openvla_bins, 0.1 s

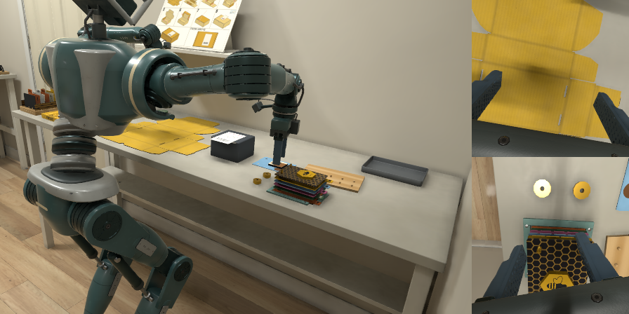R 125 -1 1018, -7 93 35, 32 -31 90, 60. L -273 -281 1397, 18 77 62, 81 24 -53, 110. Base. Camera 1251, 5 -93 -35

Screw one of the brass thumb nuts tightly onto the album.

115 136 135 128 107 119 87 128 128 128 128 128 128 255 128 128 128
